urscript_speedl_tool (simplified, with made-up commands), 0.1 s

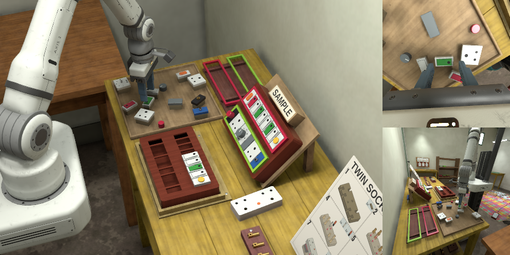R -197 1154 1513, 0 100 0, -29 0 -96, 49. Base. Camera 1225, -4 65 76, 100 6 0

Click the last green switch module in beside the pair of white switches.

speedl(in_tool([-0.004, -0.004, 0.020, 0.00, -0.03, 0.04]), a=5)
rq_move(141)
set_base([0.000, 0.000, 0.00])
